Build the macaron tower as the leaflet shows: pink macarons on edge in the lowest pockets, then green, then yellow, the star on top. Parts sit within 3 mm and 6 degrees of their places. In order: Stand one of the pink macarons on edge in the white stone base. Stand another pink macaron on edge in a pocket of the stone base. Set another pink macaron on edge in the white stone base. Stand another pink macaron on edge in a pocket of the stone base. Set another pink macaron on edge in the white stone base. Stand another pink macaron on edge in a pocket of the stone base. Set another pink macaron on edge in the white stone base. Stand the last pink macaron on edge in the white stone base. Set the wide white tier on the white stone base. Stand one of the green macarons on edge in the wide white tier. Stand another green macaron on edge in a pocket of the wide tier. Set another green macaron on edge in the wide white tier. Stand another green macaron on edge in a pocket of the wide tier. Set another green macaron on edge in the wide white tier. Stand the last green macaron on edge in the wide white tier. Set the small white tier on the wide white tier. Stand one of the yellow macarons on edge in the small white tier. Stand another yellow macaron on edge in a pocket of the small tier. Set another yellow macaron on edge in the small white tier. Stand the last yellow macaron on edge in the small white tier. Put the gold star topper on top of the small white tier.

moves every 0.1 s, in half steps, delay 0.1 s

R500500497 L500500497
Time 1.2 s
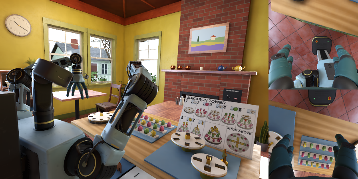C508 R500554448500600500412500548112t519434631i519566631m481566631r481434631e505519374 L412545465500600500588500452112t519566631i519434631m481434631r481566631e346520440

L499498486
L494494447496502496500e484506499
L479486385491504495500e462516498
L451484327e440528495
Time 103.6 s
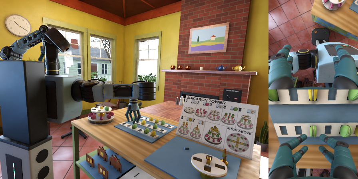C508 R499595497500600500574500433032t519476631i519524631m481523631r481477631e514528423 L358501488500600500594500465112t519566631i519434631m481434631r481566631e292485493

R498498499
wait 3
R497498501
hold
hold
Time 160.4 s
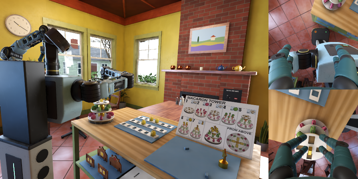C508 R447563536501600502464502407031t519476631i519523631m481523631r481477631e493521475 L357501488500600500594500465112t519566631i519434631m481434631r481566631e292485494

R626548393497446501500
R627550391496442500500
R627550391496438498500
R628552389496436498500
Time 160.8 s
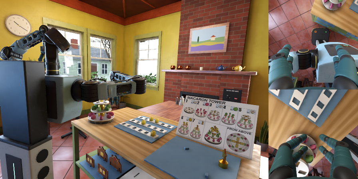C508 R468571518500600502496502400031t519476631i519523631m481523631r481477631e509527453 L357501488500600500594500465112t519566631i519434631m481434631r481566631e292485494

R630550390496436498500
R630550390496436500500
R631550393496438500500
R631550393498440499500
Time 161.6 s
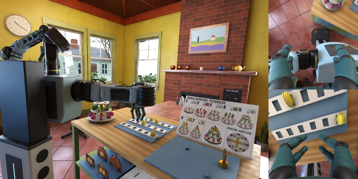C508 R513588483499600500561501421031t519476631i519523631m481523631r481477631e512531406 L358501488500600500594500465112t519566631i519434631m481434631r481566631e292485494

R609540413499464497500
R586530433499474497500e483502458 Le500500500
R561522452499484497500
R531512473
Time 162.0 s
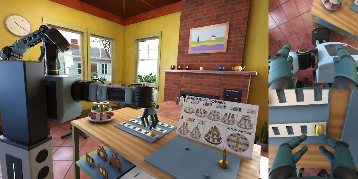C508 R529594470499600500573501432031t519476631i519523631m481523631r481477631e508530397 L358501488500600500594500465112t519566631i519434631m481434631r481566631e292485494

R513504486
hold
hold
hold
hold
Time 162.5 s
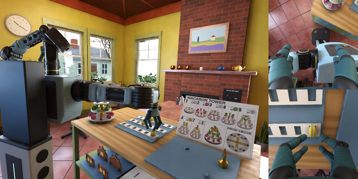C508 R531595469500600500574500433031t519476631i519523631m481523631r481477631e508531397 L358501488500600500594500465112t519566631i519434631m481434631r481566631e292485494

hold
R496498500
R495498502
R495498502
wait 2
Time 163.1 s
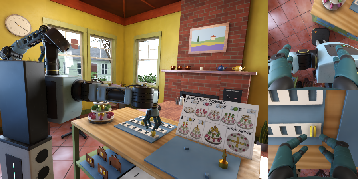C508 R531595469500600500574500433031t519476631i519523631m481523631r481477631e508531397 L358501488500600500594500465112t519566631i519434631m481434631r481566631e292485494

hold
R496520498500498500500
R496542498
R496552498
R497550496t500505500i500496500m500495500r500505500
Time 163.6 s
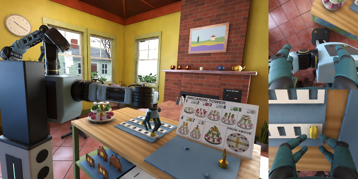C508 R530600469500600499575500433031t519476631i519523631m481523631r481477631e508531398 L358501488500600500594500465112t519566631i519434631m481434631r481566631e292485494

R499538497
R499526497t500505500i500496500m500495500
R498514499t500505500i500496500m500495500r500505500
Ri500496500
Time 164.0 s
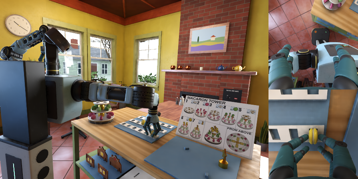C508 R530606469500600500575500433021t519482631i519519631m481518631r481481631e509531399 L358501488500600500594500465112t519566631i519434631m481434631r481566631e292485494

Rt500503499i500495499m500495499r500505499
R496494498t500505498i500492497m500493497r500507497
R498474499t500504498
R494450504t500506498i500491497m500494498r500506498
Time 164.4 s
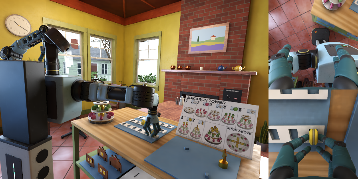C508 R530605469500600500575500433018t519483631i519518631m481512629r481488629e509531398 L358501488500600500594500465112t519566631i519434631m481434631r481566631e292485494

R471428519500492500500
R443418539500482500500
R414424562500466500500
R392434579500452500500
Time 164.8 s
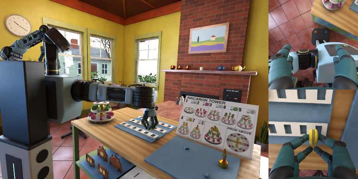C508 R523592475500600500580500440018t519484631i519518631m481508628r481491628e509530400 L358501488500600500594500465112t519566631i519434631m481434631r481566631e292485494

R381444588499438502500
R377446591499430502500
R376448593499424502500
R377448596500420500500e516492622 Le500500500
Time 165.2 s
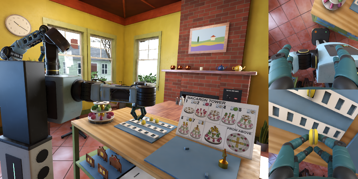C508 R503583490500600499597500475018t519484631i519518631m481508628r481492628e514531415 L358501488500600500594500465112t519566631i519434631m481434631r481566631e292485494

R379448597502416501500
R380446599502412501500
R380448599502412501500
R379448601502414501500
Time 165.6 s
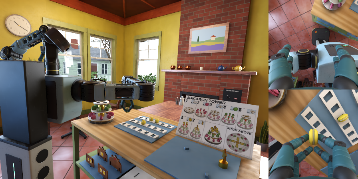C508 R483575507500600499597500525018t519484631i519518631m481508628r481492628e513529438 L358501488500600500594500465112t519566631i519434631m481434631r481566631e292485494

R376448602500418500500
R375448604500422500500e437472641
R374448603502428501500
R376450602502434501500
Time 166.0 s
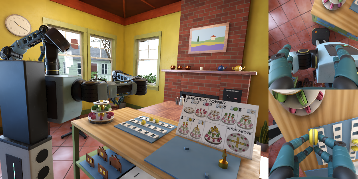C508 R463566525501600499576500565018t519484631i519518631m481508628r481492628e504525462 L358501488500600500594500465112t519566631i519434631m481434631r481566631e292485494

R384458595502446501500
R398470581502460501500
R427494558504476502500
R457514532
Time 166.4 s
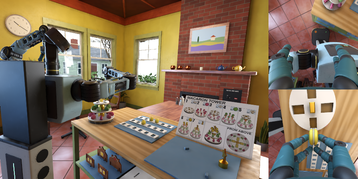C508 R445561539501600498555501583018t519484631i519518631m481508628r481492628e488521479 L357502488500600500594500465112t519566631i519434631m481434631r481566631e292485494

R482518514
hold
hold
hold
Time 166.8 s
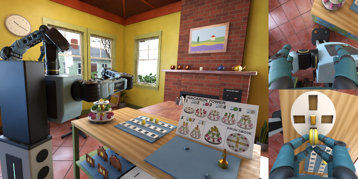C508 R442563541500600500554500584018t519484631i519518631m481508628r481492628e487522480 L357501488500600500594500465112t519566631i519434631m481434631r481566631e292485494

hold
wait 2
R504500497
R504500495
hold
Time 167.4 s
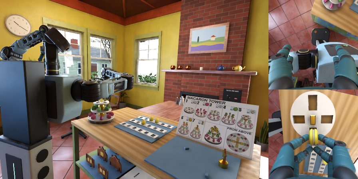C508 R443563541500600500554500584018t519484631i519518631m481508628r481492628e487522480 L357501488500600500594500465112t519566631i519434631m481434631r481566631e292485494

hold
hold
hold
R499512497
R500524496
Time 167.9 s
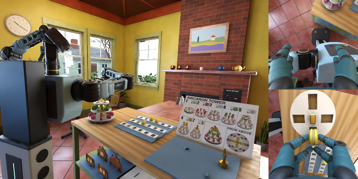C508 R443563541500600500554500584018t519484631i519518631m481508628r481492628e487522480 L357501488500600500594500465112t519566631i519434631m481434631r481566631e292485494

R500530496
R500526496
R499518497
R499510497t500504499i500493498
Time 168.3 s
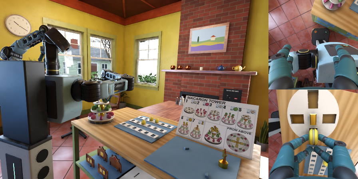C508 R443568541500600500554500584018t519484631i519518631m481508628r481492628e488525480 L357501488500600500594500465112t519566631i519434631m481434631r481566631e292485494

Rt500501500i500498500
Rt500499500i500501500m500501500r500499500
R501496498t500497500i500503500m500503500r500497500
R501490498t500495500i500505500m500506501r500494501
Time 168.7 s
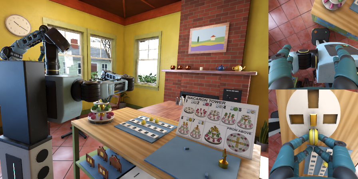C508 R443569541500600500554500584021t519482631i519520631m481509628r481491628e488525480 L357501488500600500594500465112t519566631i519434631m481434631r481566631e292485494

R501466498t500493500i500506500m500511502r500489502
R504444495500502500500t500496500i500503500m500511502r500489502
R528436494499518497500m500509502r500491502
R554442491499540497500m500506501r500494501
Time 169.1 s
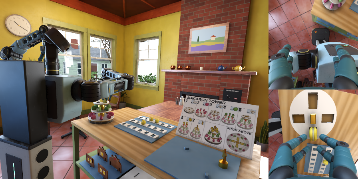C508 R444562540500600500557500582031t519476631i519524631m481520630r481480630e488522479 L357502488500600500594500465112t519566631i519434631m481434631r481566631e292485494

R574464490497564496500
R581486489495582496500
R579504490493592496500
R571512491493596496500m500501500
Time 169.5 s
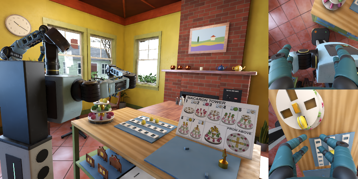C508 R457558539501600497586500552031t519476631i519524631m481523631r481477631e492520475 L357501488500600500594500465112t519566631i519434631m481434631r481566631e292485494

R563516493493596496500
R556520494493596496500
R551522496494596499500e513504486
R548524497494598499500
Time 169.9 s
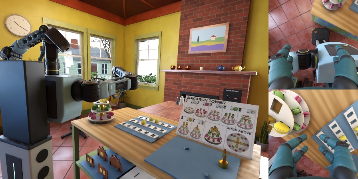C508 R467561538500600492600500498031t519476631i519524631m481523631r481477631e495521473 L357501488500600500594500465112t519566631i519434631m481434631r481566631e292485494

R547524501495598502500
R546524502495598502500
R547524505494596504500
R546524507494596504500
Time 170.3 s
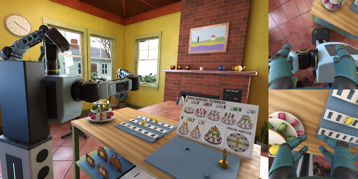C508 R475565539493599491583500444031t519476631i519524631m481523631r481477631e497523471 L357501488500600500594500465112t519566631i519434631m481434631r481566631e292485494

R545524509496596505500
R547524510496598505500
R549524509497598505500
R549524509497596505500
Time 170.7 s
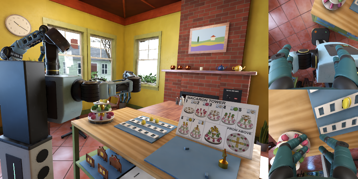C508 R482569541485599494539500408031t519476631i519524631m481523631r481477631e499525469 L357501488500600500594500465112t519566631i519434631m481434631r481566631e292485494

R553522510499596506500
R553522510499596506500
R556522509502598505500
R557522510502598505500
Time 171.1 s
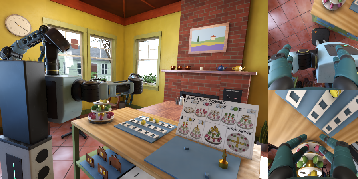C508 R491574543480598503483499401031t519476631i519524631m481523631r481477631e502528465 L358501488500600500594500465112t519566631i519434631m481434631r481566631e292485494

R561522508504598506500
R561524508505596504500e519504467
R564524505505596504500
R564524505507596504500
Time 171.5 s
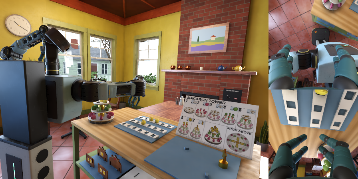C508 R502578545483597516433500426031t519476631i519524631m481523631r481477631e505529460 L358501488500600500594500465112t519566631i519434631m481434631r481566631e291484494

R568526502507598504500
R571526501507598504500
R573526500508598502500
R574526499506596501500
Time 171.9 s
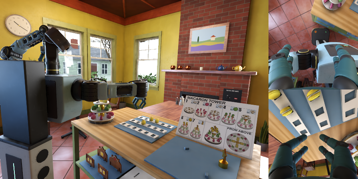C508 R514582546493596526403500474031t519476631i519524631m481523631r481477631e508530455 L358501488500600500594500465112t519566631i519434631m481434631r481566631e291484494

R578528496507596499500
R582530496508598497500
R588534492508598497500
R591536491506594496500
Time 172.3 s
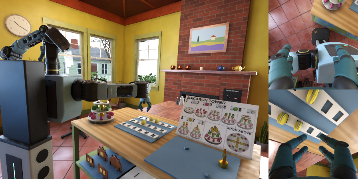C508 R528588546509595530405500530031t519476631i519524631m481523631r481477631e508532454 L358501488500600500594500465112t519566631i519434631m481434631r481566631e291484494

R584534492506580496500
R568526493504562495500
R543516494504538497500
hold
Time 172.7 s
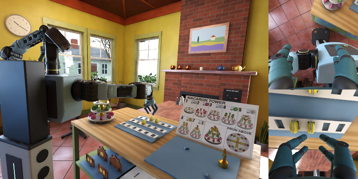C508 R541593545522594526424500565031t519476631i519524631m481523631r481477631e507534457 L358501488500600500594500465112t519566631i519434631m481434631r481566631e291484494

R505502498501506498500
hold
R498498499
hold
